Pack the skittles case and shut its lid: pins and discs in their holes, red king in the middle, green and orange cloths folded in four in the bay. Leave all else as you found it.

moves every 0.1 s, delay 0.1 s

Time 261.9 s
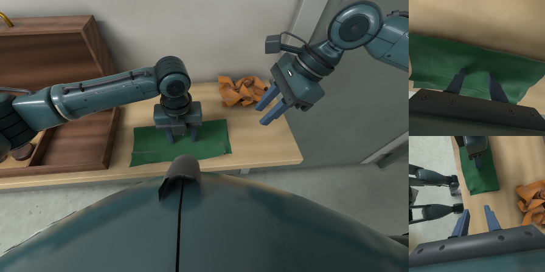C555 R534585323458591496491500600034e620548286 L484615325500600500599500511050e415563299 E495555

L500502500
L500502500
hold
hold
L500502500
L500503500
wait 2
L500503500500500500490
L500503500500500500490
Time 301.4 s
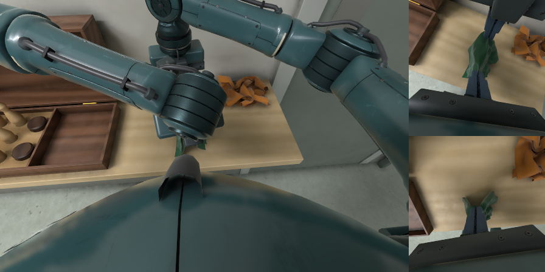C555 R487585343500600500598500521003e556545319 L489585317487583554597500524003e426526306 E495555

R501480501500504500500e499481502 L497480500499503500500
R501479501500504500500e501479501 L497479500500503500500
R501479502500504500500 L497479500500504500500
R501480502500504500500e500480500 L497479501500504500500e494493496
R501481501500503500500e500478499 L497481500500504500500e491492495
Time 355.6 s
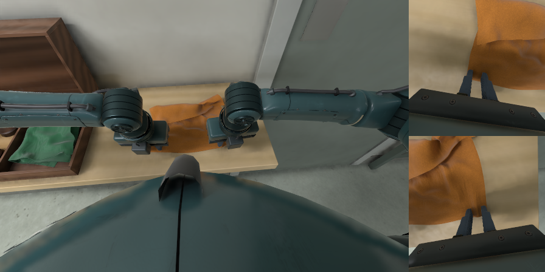C555 R516614323495596526599501516021e593564305 L465615319499596526600500502020e394548290 E495555

hold
R501502500500500499490 L500501501500500500492
R501502500500500499490
hold
hold
R502502501499500499494 L498501500500499501494
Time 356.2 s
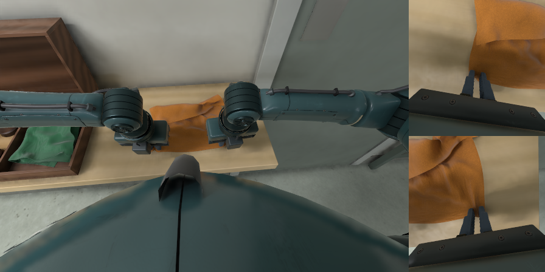C555 R515614323495596526599500516012e593564305 L465614319500596527600500501013e394548290 E495555

R502502501499500499494 L498501500500499501494
R504502501
hold
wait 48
R503502501 L497502501
R502501501 L498501501
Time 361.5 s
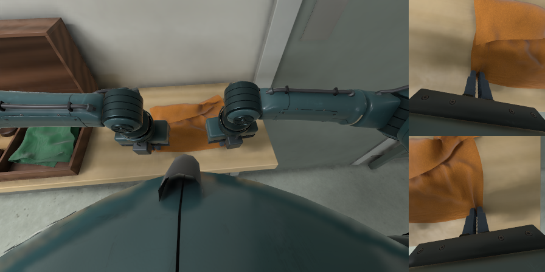C555 R515614323494596526599501517004e592565305 L466614319500596527600499502007e394548290 E495555

R501501500 L499501501
R500500500 L501500501
R498500500 L502499501500500501490
R498498501 L502498501
R499492502 L501492502
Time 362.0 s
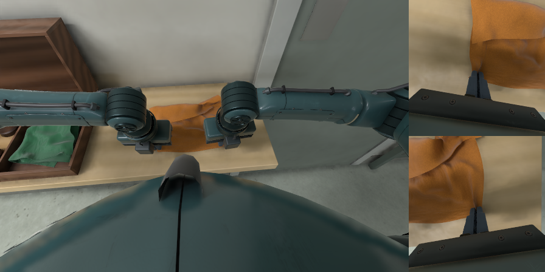C555 R514614323496597525599500516003e591565306 L467614319500596527600500502002e395548291 E495555

R499485503 L500485503e500489502
R500482504 L499482504
R500482504 L499483504
R500483504 L499483504
R500482503 L499482504
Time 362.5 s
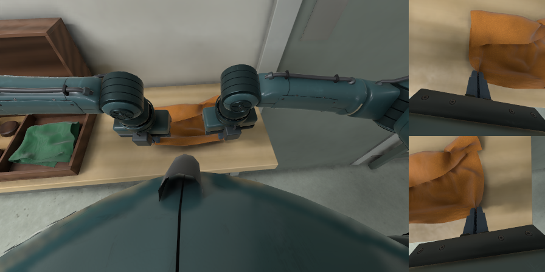C555 R514605325496597526599500516003e590561308 L467605321500596527600500502002e395543291 E495555

R500481503e499487505 L499481503
R500480503 L500480502
R500477502500500501500 L500476502499500499500
R500473501499499502500 L500473501499501498500
R500471501498499502500e501493502 L499471500499501498500e496484497
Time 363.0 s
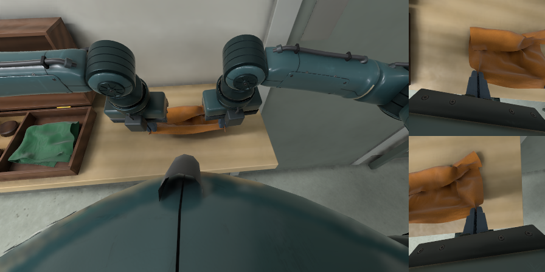C555 R513593326494597525599502517003e590554310 L467593322501597526600498501002e394538291 E495555

R500471501e501487503 L499472500499501498500e498483496
R500472500498500501500e500482504 L500471500
R501471500498500502500e501476503 L500471500498500498500
R501471500e505475502 L500471500
R501470501499499502500e503477501 L499471500499501498500
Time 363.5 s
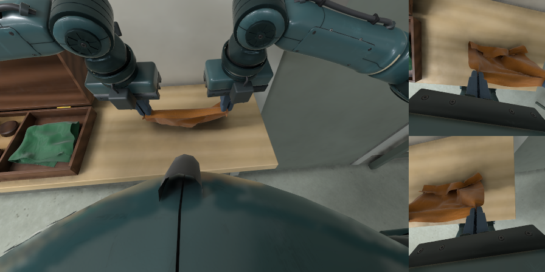C555 R514578326491597522598506517003e590545311 L467578322505597524600495501002e393530289 E495555

R500471500499499502500e501481501 L499471499499501498500
R500471500498499502500e501479501 L500471500499501498500
R501471500e501475500 L500472500498500498500e500494499
R501470501498500501500e501476499 L500471500e501488499
R500471500498500502500e501477498 L499471499499501498500e501485497
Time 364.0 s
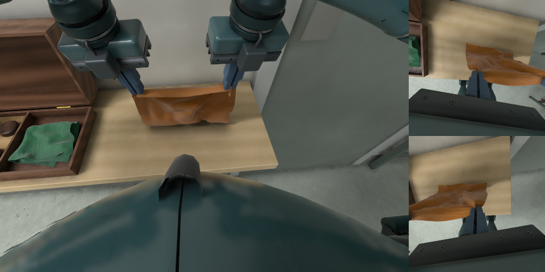C555 R514562326487597519598509519003e591533311 L467563322509597521600490500002e392525288 E495555

R500471500498499502500e501476497 L500470500499501498500
R501471500e501478497 L499471500499501498500
R501472501499499501500e499483498 L500472500499501498500
R500477500499500502500e499487498 L500477500
R500483500499500501500e500487497 L500484500499500499500
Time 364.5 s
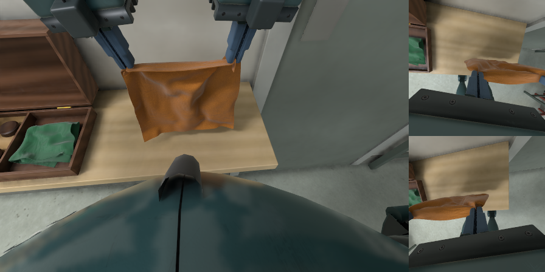C555 R514548326483597517597513520003e591523310 L467548322514597520599487498002e393518287 E495555

R501491501 L499492500
L499497500
R500500500
hold
hold
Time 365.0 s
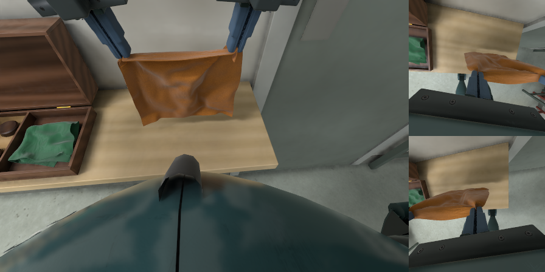C555 R514545326483597516597514520003e591521309 L467546322514597519599486498002e393517287 E495555

hold
hold
hold
hold
hold
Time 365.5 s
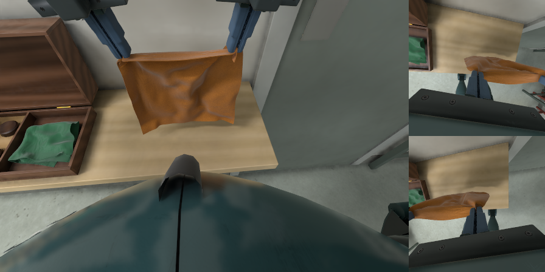C555 R514545326483597516597514520003e591521310 L467546322514597519599486498002e393517287 E495555

hold
hold
hold
hold
hold
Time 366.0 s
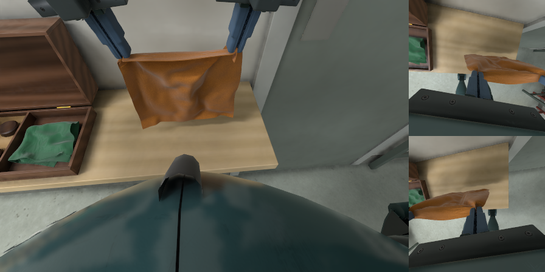C555 R514545326483597516597514520003e591521310 L467546322514597519599486498002e393517287 E495555

hold
hold
hold
hold
hold
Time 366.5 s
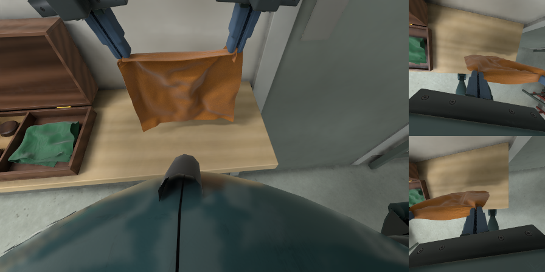C555 R514545326483597516597514520003e591521310 L467546322514597519599486498002e393517287 E495555

hold
hold
hold
hold
hold
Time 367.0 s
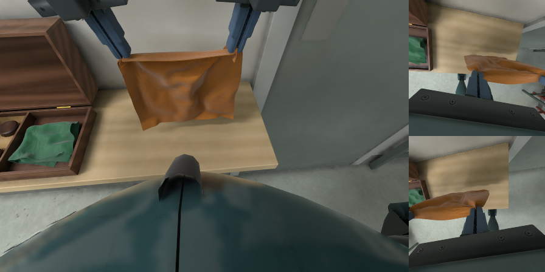C555 R514545326483597516597514520003e591521310 L467546322514597519599486498002e393517287 E495555

hold
hold
hold
R501503496 L500503496
R501506492 L500506492
R502509486 L500509487
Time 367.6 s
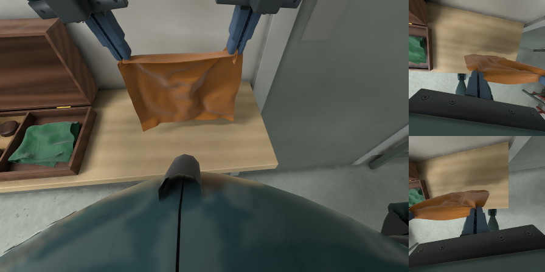C555 R514546324483597516597514520003e592521309 L467547320514597519599486498002e393518287 E495555

R502511483 L501511483
R503512481 L501512481
R503512480 L501513481
R503512480 L501513481
R503513481 L501513481
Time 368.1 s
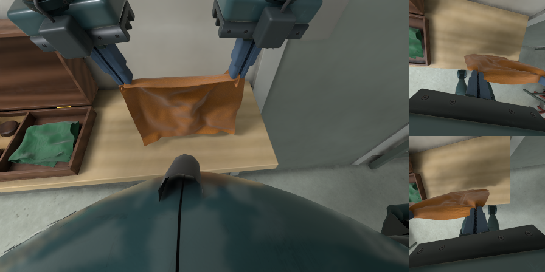C555 R515552315483597516597514520003e594524309 L468553311514597520599486498002e390520285 E495555

R503513484 L501513484
R502513488 L500513488
R501513492 L499513492
R501513494 L499513495
R502513497 L500513497
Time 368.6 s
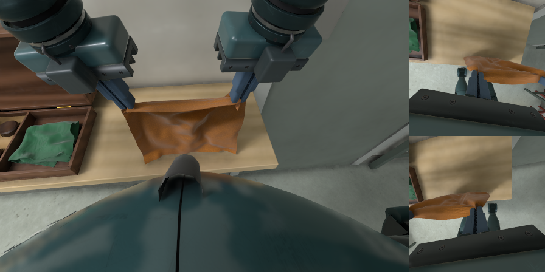C555 R515559309483597516597514520003e596526308 L468560305514597519599486498002e389522284 E495555

R502513499 L500513499
R501514503 L499513503500500501500
R500514507500500499500 L498514507500500502500
R500513511500500498500 L498514510500500503500
R500513513500500497500 L499513512
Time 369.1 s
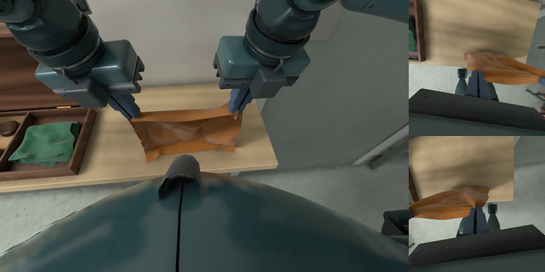C555 R515566311484597516597513520003e596530309 L468567307512597519599488498002e389526285 E495555

R500513514500500497500 L498512514500500502500
R499513514 L498513514500500502500
R499513514501500498500 L498513514500500503500
R500513514501500497500 L499513514e504501504
R500512514 L499512515500500502500e504501504
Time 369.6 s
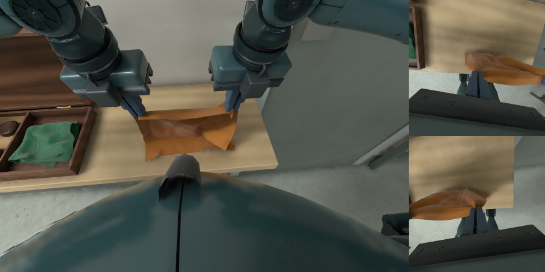C555 R514573318488598517598509519003e594534310 L468573314509598519600491499002e391529287 E495555

R499512514500500498500 L498512515500500502500
R499512515500500498500 L498512515
R499511516 L498511515
R499511516 L498511516
R499511515 L498511516
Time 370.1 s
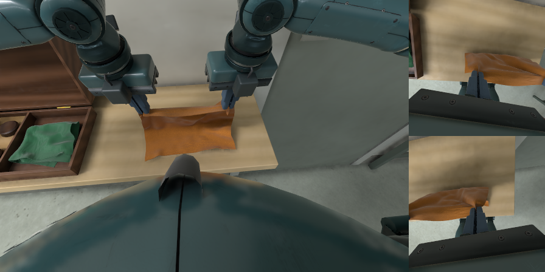C555 R514579326490598517598507519003e593537311 L467579322508598519600492499002e392531289 E495555

R499511516 L498510516
R499510516 L498510516
R499510516 L499511516
R500511516 L499511516
R499511516e499501501 L498510516
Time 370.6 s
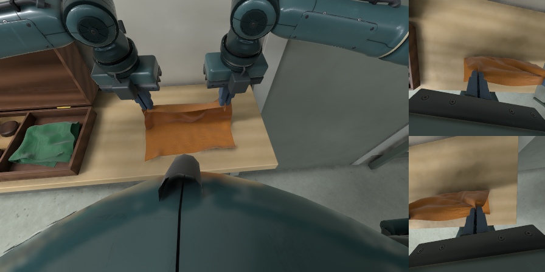C555 R513584334490598517598507519003e591540311 L466585330507598519600493499002e394534291 E495555

R499510515 L498510515
R499508512 L499508512
R499506509 L499506509
R500503505
hold
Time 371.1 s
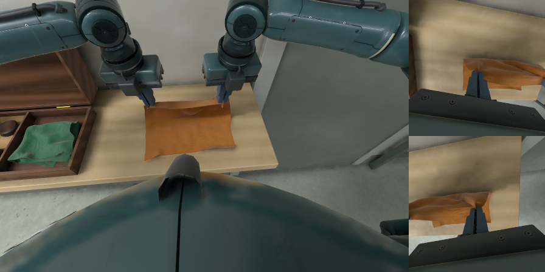C555 R512587340490598517598507519003e590540312 L466588336507598519600493499002e395536292 E495555

L500500500
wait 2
R501501497 L500501497
R501502494 L500502493
R501504491 L500504489
R501505489 L500506487
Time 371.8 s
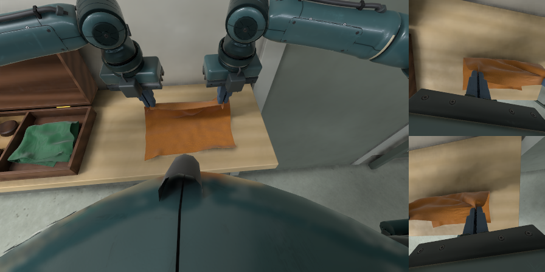C555 R513588338490598517598507519003e591541312 L466589334507598519600493499002e395537291 E495555

R501507488 L501507487e497499498
R502508489 L501507487
R502509490501499499500 L501508488501500501500
R501509491502499499500 L501510489502499502500
R501510492503500498500 L500510491502498503500
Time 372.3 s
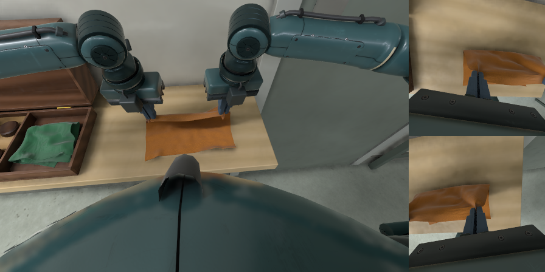C555 R513593332490598518598506520003e592543311 L466593328507598520600494499002e393538290 E495555

R501511492504500498500 L500511492503498503500
R501512492504500498500 L500512492503498503500
R501511493503500498500 L500512492503498503500
R501512494503500498500 L501512493502498503500
R501512495503500498500 L500512494502499502500
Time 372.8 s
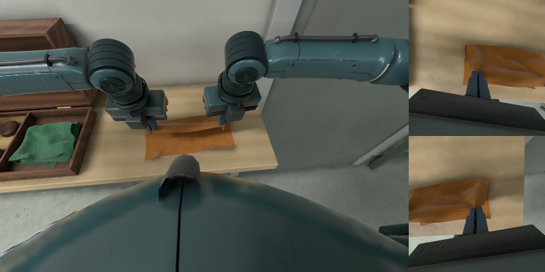C555 R513598328493597524598502520003e591546311 L467599323501597525600499503002e395541292 E495555

R501512495 L500511494
R501511495 L500511495
R501511496 L500512496
R501512497 L500512496
R501512497 L500512497
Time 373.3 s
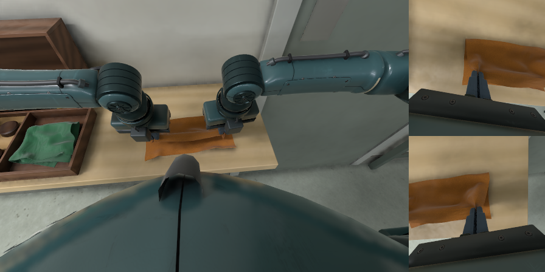C555 R514605326495596526598500520003e591549310 L467605321499596526600500503002e395544291 E495555

R501512497 L500511497
R501509497 L500509497
R500507498 L499507498
L499504499
hold
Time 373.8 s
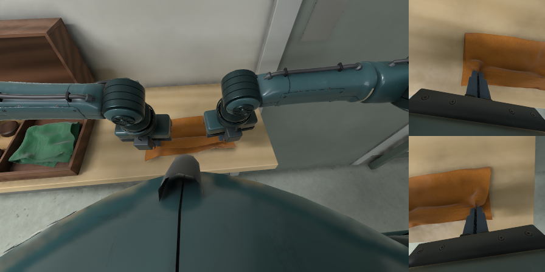C555 R514610325495596526598500520003e591552310 L467610319500596526600500503002e395547291 E495555

hold
R501500502
R501501504 L499501499
R501501505 L498501499
R501501504500500500531 L498501498500499501532
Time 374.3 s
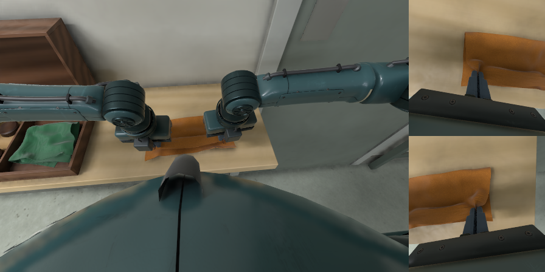C555 R514610326494596526598500520003e591552310 L467611319500596526600499503002e395547291 E495555

R504501503 L496501498
R506501502 L494501499
R504500500
hold
L500500500
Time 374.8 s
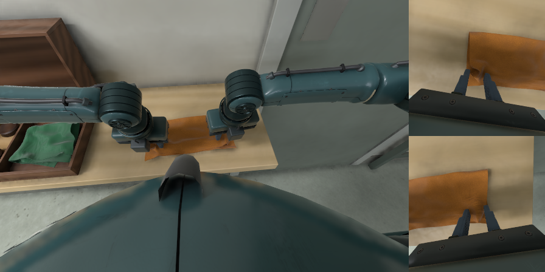C555 R515610327494596526598500520034e593551309 L465611319499596526600500504034e394547290 E495555

hold
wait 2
R500497501 L500497499501500500500e498495500
R500494502499501499500 L500494499502500500500
R500490503498501499500 L500491499503500500500
R499487504498501500500 L500489498503499500500
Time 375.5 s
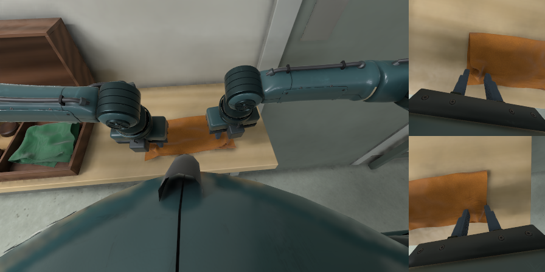C555 R515608327496597525598500519034e592550310 L465609318499596529600500504034e394545290 E495555

R499486504498501500500 L500488498504499500500
R500487504497501499500e498489503 L500488498504499500500
R500489504 L500490499503499500500
R499492503 L500492499502500500500
R499496501 L500496499501500500500
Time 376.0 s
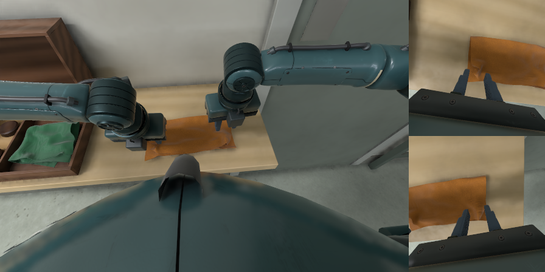C555 R515602329496598521598500518034e591546311 L465603317498594534600500505034e393543290 E495555

hold
R500500500
hold
R500500501499500500503 L501500500501500500500
R498501506498500500500 L505501500502500500500
R496501512496501499500 L509503500504499501500
R493502519494502499500 L514505500507499501500
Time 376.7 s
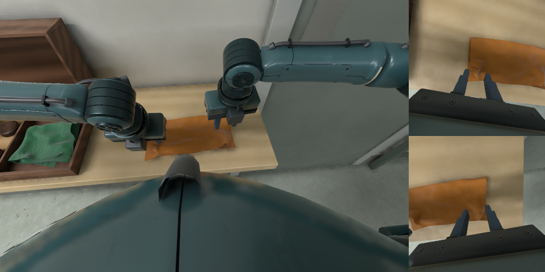C555 R514602331497598519598500518037e590546312 L467603317498593536600500506034e395544291 E495555

R491503523492502499500 L518506499510499501500
R489503523491501499500 L520505499511498500500
R487503521492501499500 L520505500511498500500e526508515
R484503516494501499500 L522506500508498500500
R481503510497501499500 L523507500505498500500
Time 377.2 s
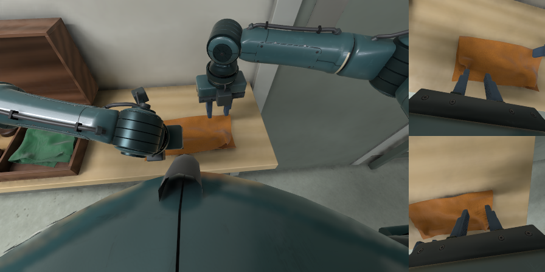C555 R509603342499600505599500515037e579547316 L476606317495585552600500509034e407549299 E495555

R478504505498501499500 L524507500503498500500
R477504501 L524507501503498500500
R475504499499501500500 L525507502502498500500
R476504499499501500500 L524507501502498501500e529508508
R480503499 L519505501e524504506
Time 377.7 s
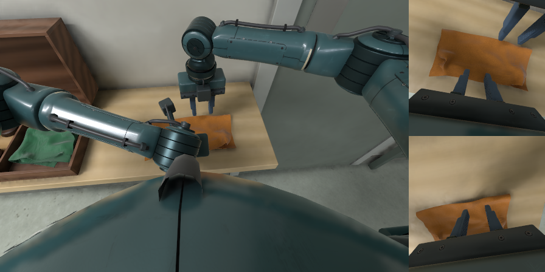C555 R497605344500600501599500513037e566549318 L489610318493582556599500513034e423554304 E495555

R486503499e487498501 L514504501501499500500e516502504
R492501499 L507503501e508502501
L503501500
hold
hold
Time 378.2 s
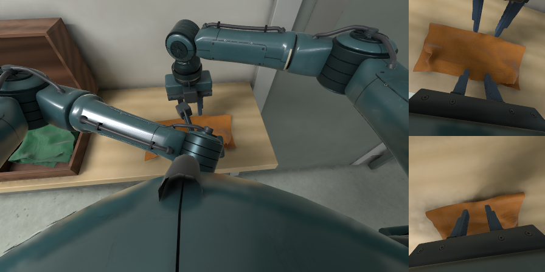C555 R492606343500600501599500513037e562548318 L494611318491582557599500514034e427555305 E495555

R500503500 L499501500
R500506500 L499502500
R500509500 L500503500
R500511500 L500503500
R500512500 L500503500
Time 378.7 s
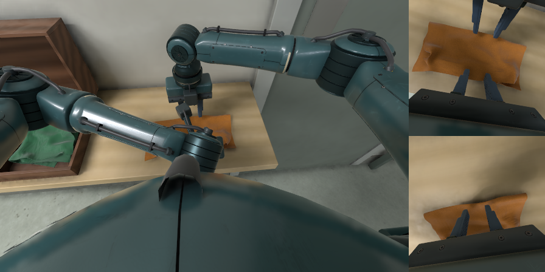C555 R492609343500600501599500513037e562550318 L494612318492582557599500514034e427556305 E495555

R500512500 L500503500
R500510500 L500503500
R500508500
R500504500500500500497 L500501500
hold
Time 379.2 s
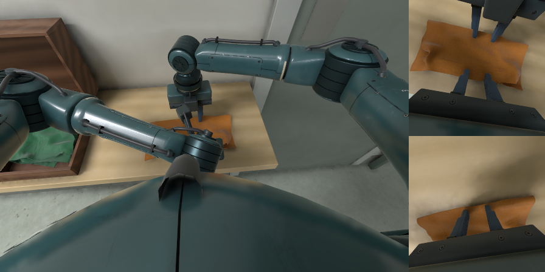C555 R492614343500600501599500513034e561552318 L494613318492582557599500514034e427556305 E495555

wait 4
R500500500500501500503 L500501500
R500501500
hold
R500501500500499500497 L500501500
hold
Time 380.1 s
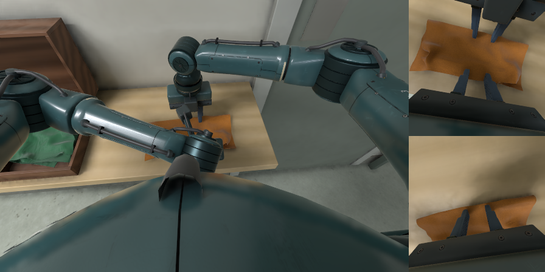C555 R492614343500600501599500512037e561552318 L494614318492582557599500514034e427556305 E495555

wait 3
L500502500
R500501500500501500503
hold
hold
R500500500500500500497
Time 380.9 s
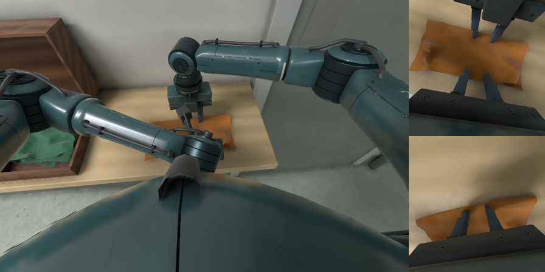C555 R492614343500600501599500512037e561553318 L494614318492581557599500514034e427557305 E495555

hold
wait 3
R501501501
R501502501500500500503
hold
R500501500
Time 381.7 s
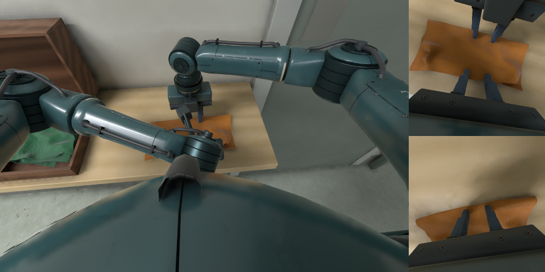C555 R492614343500600501599500512037e562553318 L494614318492581557599500514034e427557305 E495555

R499501500499500500497
hold
hold
hold
hold
R501501500500500500493 L500502500500500500490
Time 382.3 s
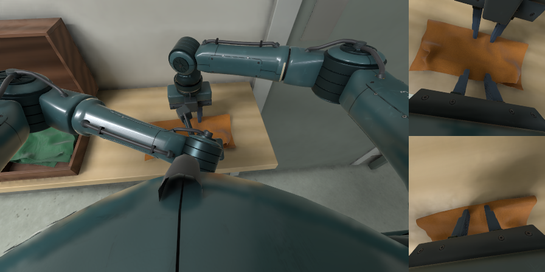C555 R492614343500600500599500512034e561553318 L494614318492581557599500514034e427557305 E495555

L500502500500500500490
hold
R500501500
R500501500500500499493 L500502500499500500494
hold
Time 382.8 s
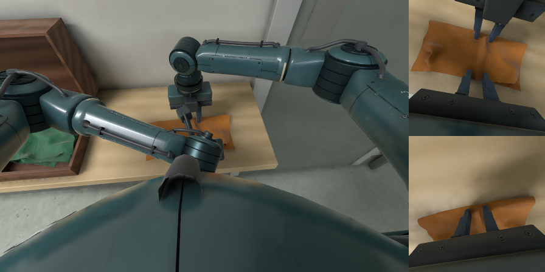C555 R492614343500600500599500513021e561553318 L494614318492581558599500514021e427557305 E495555

hold
L499502500
R500501500500500500492 L499502500500500500492
hold
hold
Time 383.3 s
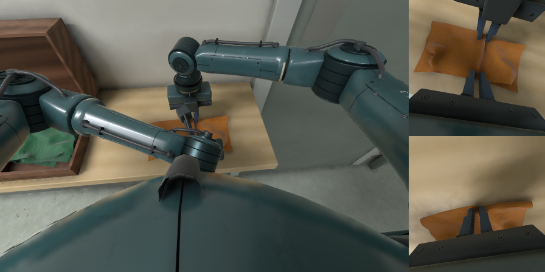C555 R492614343500600500599500513013e561553318 L494614318492581558599500514011e427557305 E495555

hold
R500501501500500500494 L500502500500500500494
R500501501500500500494 L500502500500500500494
hold
R500501500500500500495 L500502500499500500500
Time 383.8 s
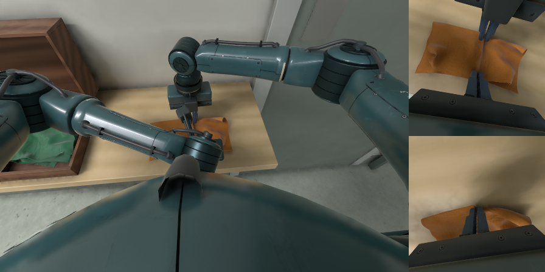C555 R492614343500600500599500513005e561553318 L494614318492581558599500514003e427557305 E495555

hold
hold
hold
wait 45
R500498500 L500499500
R500494500 L500495500
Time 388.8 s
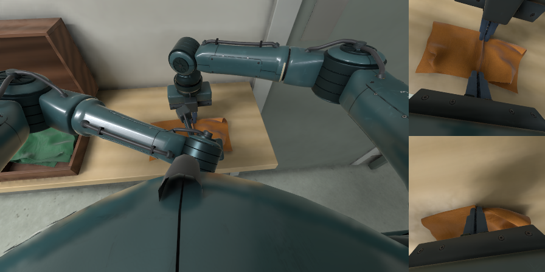C555 R492614343500600500599500513002e561553318 L494614318492581558599500514003e427557305 E495555

R500489501 L500490500
R500486501 L500486500
R500485500 L500485500
R500485500 L500485500
R500485500 L500485500
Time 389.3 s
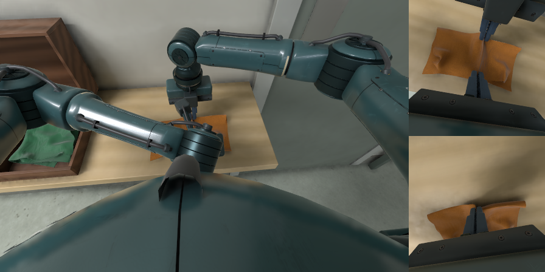C555 R492608343500600500599500512002e562550318 L494608318492582557599500514003e427554305 E495555

R500485500 L500485500e501490502
R500488500 L500488500e501490502
R500491501 L500491500
L500495500
hold
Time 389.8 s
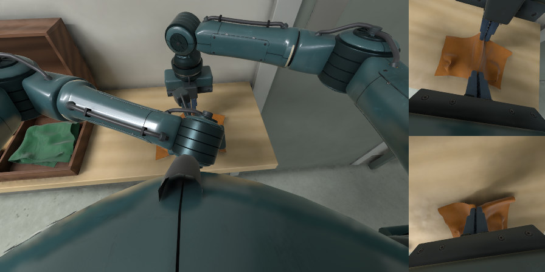C555 R492602343500600500599500513002e562547318 L494601318492582557599500514003e427550306 E495555

hold
R500496500 L500496500
R500492500 L500492499
R500486500 L500487499e500484503
R500483499e500488501 L500483499500501501500e502475504
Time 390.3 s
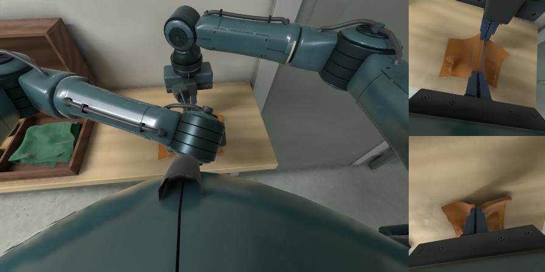C555 R492598343500600500599500513002e562546319 L494598318492582557599500514003e427547306 E495555

R500481499 L500481499e500477503
R500481500 L500481499e499478502
R500481500500501500500e500497500 L499482499e500475501
R500480500e499489500 L500481499e501477499
R500482499 L500481499e498483500
